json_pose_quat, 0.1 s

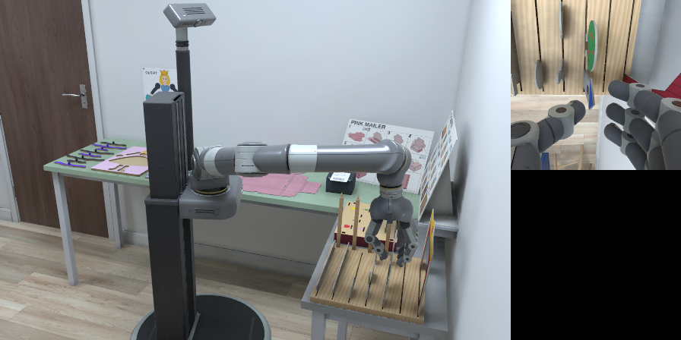R 653 -442 181, 11 -2 -99, 96 -24 12, 24, tips 0 -25 175, 30 23 178, 0 23 178, -30 23 178. Base. Camera 380 -1638 858, -9 93 -35, 100 9 0
{"arm": {"position": [0.653, -0.442, 0.181], "rotation": [0.045, 0.785, 0.617, 0.037], "gripper": 0.024, "thumb": [0.000, -0.025, 0.175], "index": [0.030, 0.023, 0.178], "middle": [0.000, 0.023, 0.178], "ring": [-0.030, 0.023, 0.178]}, "base": [0.000, 0.000, 0.000]}

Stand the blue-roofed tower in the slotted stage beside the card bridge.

{"arm": {"position": [0.653, -0.442, 0.178], "rotation": [0.047, 0.785, 0.617, 0.036]}}
